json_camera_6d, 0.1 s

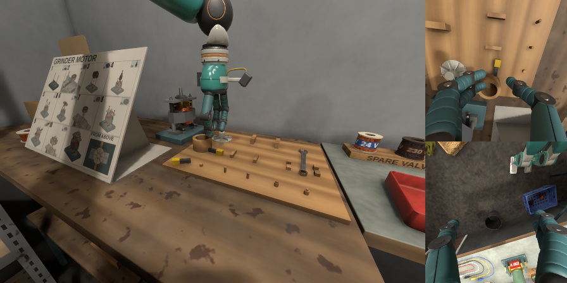R 393 83 -185, 0 92 39, -71 -27 65, 126, tips 0 -75 146, 12 74 147, -12 74 147. L 4 -35 389, 0 92 38, -38 36 -85, 34, tips 0 26 145, 12 -25 147, -12 -25 147. Base. Head 44 23. Camera 200, 0 -92 -38
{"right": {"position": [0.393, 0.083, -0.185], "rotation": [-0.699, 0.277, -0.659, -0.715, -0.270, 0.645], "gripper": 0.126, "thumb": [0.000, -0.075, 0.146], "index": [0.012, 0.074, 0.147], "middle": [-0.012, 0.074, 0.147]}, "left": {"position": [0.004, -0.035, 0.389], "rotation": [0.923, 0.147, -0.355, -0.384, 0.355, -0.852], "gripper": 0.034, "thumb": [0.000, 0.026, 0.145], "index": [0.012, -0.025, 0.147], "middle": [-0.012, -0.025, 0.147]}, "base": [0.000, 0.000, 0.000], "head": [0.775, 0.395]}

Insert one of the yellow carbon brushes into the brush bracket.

{"right": {"position": [0.393, 0.082, -0.185], "rotation": [-0.699, 0.278, -0.659, -0.715, -0.270, 0.645], "gripper": 0.126, "thumb": [0.000, -0.075, 0.146], "index": [0.012, 0.074, 0.147], "middle": [-0.012, 0.074, 0.147]}, "left": {"position": [0.013, -0.018, 0.389], "rotation": [0.870, 0.189, -0.456, -0.494, 0.335, -0.803], "gripper": 0.028, "thumb": [0.000, 0.024, 0.145], "index": [0.012, -0.022, 0.147], "middle": [-0.012, -0.023, 0.147]}, "base": [0.000, 0.000, 0.000], "head": [0.775, 0.394]}
